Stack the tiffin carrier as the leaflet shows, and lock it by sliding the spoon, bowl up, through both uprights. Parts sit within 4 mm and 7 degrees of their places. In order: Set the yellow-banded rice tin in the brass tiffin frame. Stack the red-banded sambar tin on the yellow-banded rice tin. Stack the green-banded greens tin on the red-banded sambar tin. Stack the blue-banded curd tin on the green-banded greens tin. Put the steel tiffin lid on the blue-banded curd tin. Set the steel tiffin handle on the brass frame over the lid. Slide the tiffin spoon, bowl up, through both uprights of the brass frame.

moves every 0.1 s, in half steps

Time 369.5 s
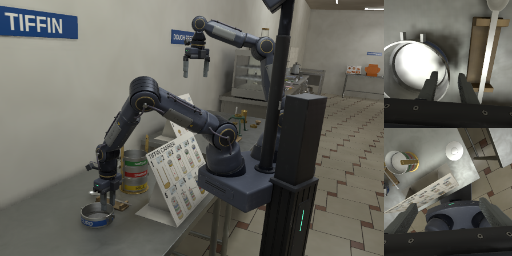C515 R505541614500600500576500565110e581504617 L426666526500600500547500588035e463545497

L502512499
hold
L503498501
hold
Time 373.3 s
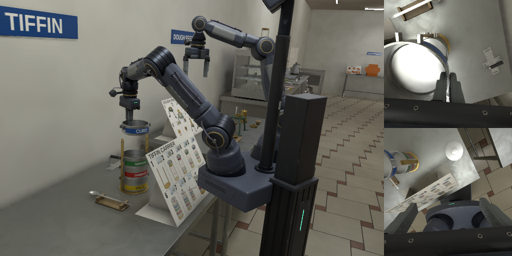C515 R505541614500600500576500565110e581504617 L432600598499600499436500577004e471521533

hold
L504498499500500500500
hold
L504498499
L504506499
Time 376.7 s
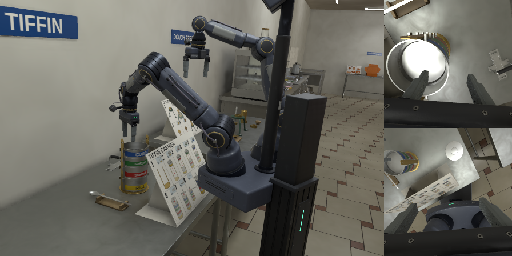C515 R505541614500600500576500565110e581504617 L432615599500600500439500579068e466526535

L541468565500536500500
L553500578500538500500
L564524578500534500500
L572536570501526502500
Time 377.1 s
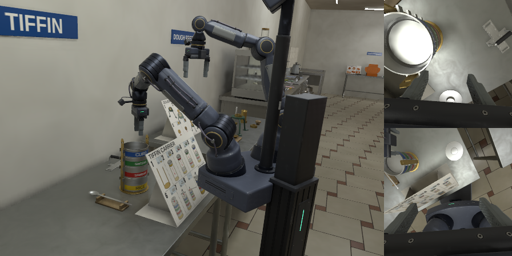C515 R505541614500600500576500565110e580504617 L442613614500600500461501592068e465528544

L578542564501518502500
L580544557500512500500e493526552
L582548554502512499500
L581550550502512499500
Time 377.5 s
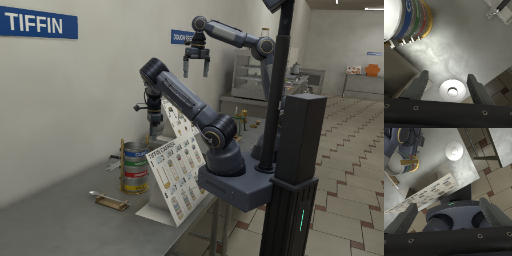C515 R505541614500600500576500565110e580504617 L459623627500600500472500596068e464533555

L582554548500514500500
L581556544500516500500
L580560542500520500500
L580562540502524499500
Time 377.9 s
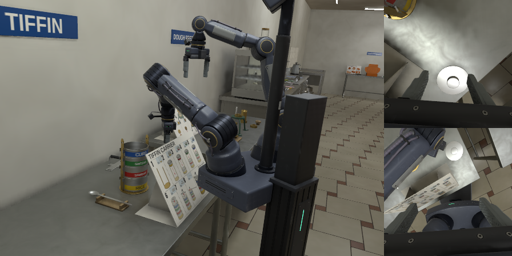C515 R505541614500600500576500565110e581504617 L476635637500600499484501599068e466539569

L576566537502526499500
L573568534501526502500
L568572529501526502500
L553574523502524499500
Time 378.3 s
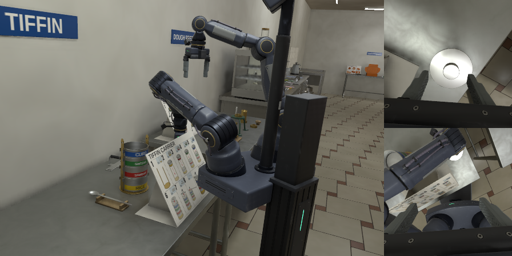C515 R505541614500600500576500565110e581504617 L491651644499600500503500600068e470548583

L534566515502518499500e505552536
L516550505
L504528501500502500500
L501510497
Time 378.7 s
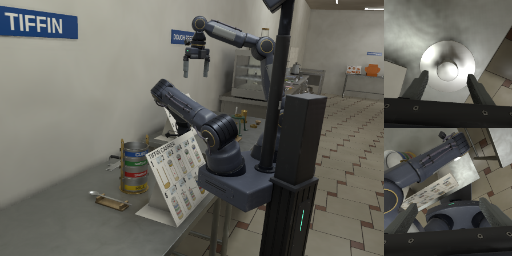C515 R505541614500600500576500565110e581503617 L495662647500600500512500599068e471556589

hold
hold
L500498500
L500506500
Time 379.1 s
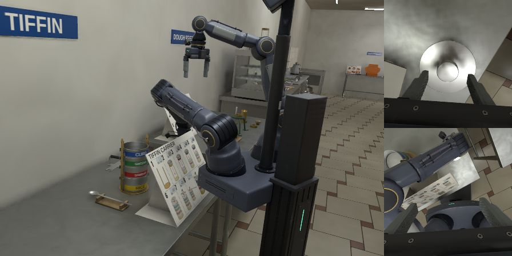C515 R505541614500600500576500565110e581503617 L495662647500600500512500599068e471556589

L500522500
L499534498
L499534498
L501524497
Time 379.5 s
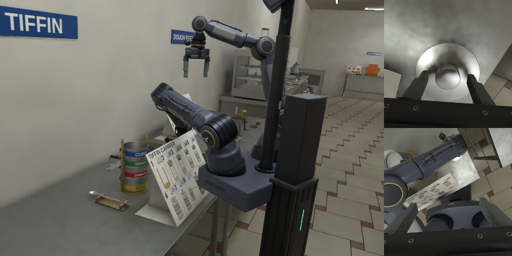C515 R505541614500600500576500565110e581503617 L495669646500600500512500599068e471560590

hold
L502500499
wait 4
L501500497
hold
hold
hold
L502498499500500500460
L502498499500500500460
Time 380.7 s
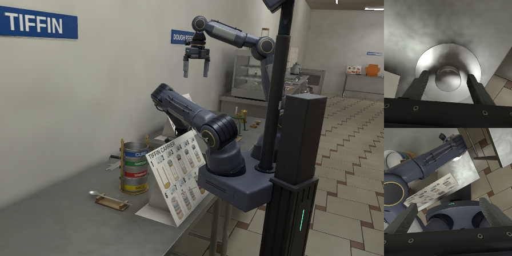C515 R505541614500600500576500565110e581503617 L495670646500600500512500599068e471561591

L500498500500500500460
hold
L502500499500500500460
L502500499502500499490
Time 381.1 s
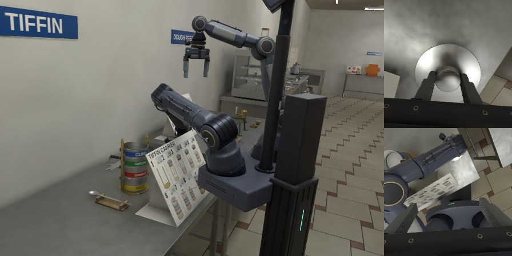C515 R505541614500600500576500565110e581503617 L495670646500600500512500599042e471561591

L501488497500500500490
L501470497500500500490
L499444496500502500500
L490418488500504500500
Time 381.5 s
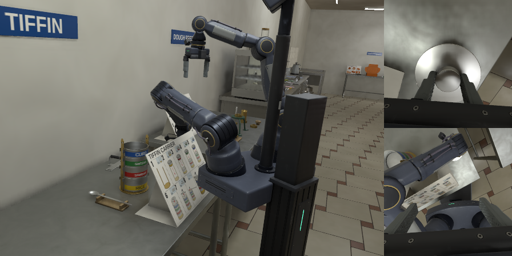C515 R505541614500600500576500565110e581503617 L495664646500600500512500599042e471557589

L478404477500504500500
L469402468500504500500e479442438
L460408460500506500500
L455406457500506500500
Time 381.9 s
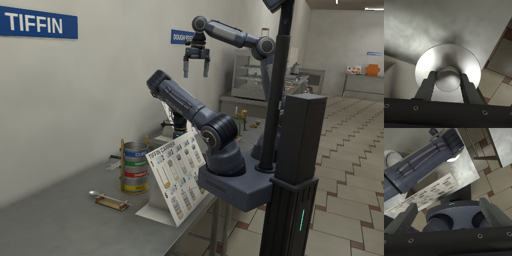C515 R505541614500600500576500565110e581503617 L488643640500600501516499599042e467544576

L457410455498506501500
L456410453498506501500
L454410452500506500500
L454414452500506500500
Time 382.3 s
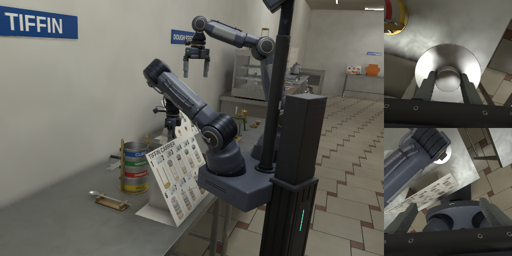C515 R505541614500600500576500565110e581503617 L478624630500600501520499598042e466532560

L450416448498506501500
L449418445498506501500
L448424441500506500500e510470426
L446432435500506500500
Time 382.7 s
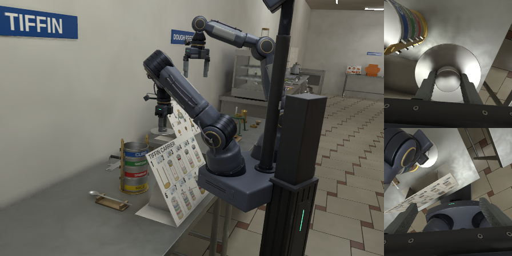C515 R505541614500600500576500565110e581503617 L467607618500600500525500597042e469524544

L440442427500506500500
L438454423500506500500
L435466420498508501500
L433478418498508501500
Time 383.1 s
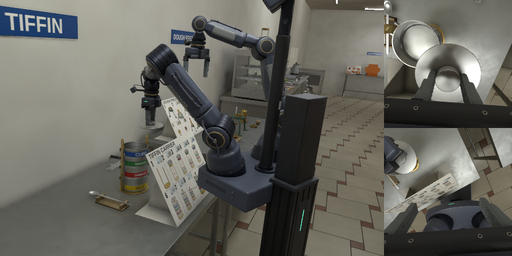C515 R505541614500600500576500565110e581504617 L454597602500600501530499595042e474518529

L436494422500506500500
L441514426500506500500
L461528447
L482534474499504503500
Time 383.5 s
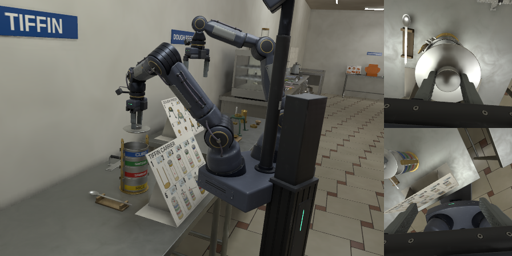C515 R505541614500600500576500565110e580504617 L441600587501600501534499594042e476518521

L498526494
hold
hold
hold
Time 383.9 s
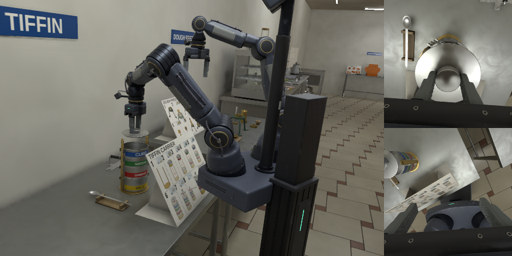C515 R505541614500600500576500565110e581504617 L441603586500600500535500594042e475518521

hold
L503508501499500498500
L503520503
L503528501e480518502
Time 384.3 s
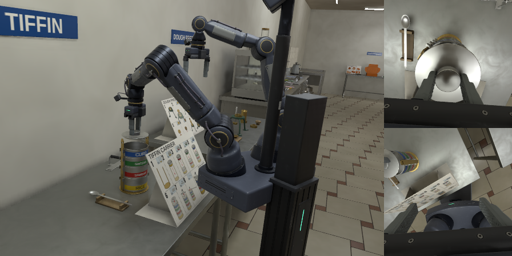C515 R505541614500600500576500565110e581504617 L441606587501600500535500594042e473520521

L503528501
L502530499500500500500
L504530501
L504528499
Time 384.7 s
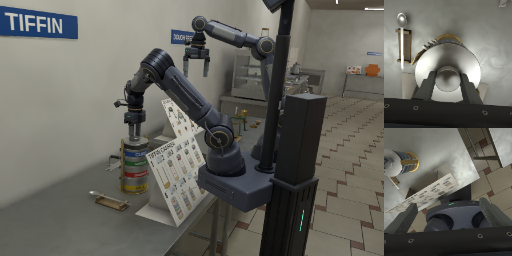C515 R505541614500600500576500565110e581503617 L441613587501600500535500594042e470523521

L504526501
L504522501
L502518499
L502510499
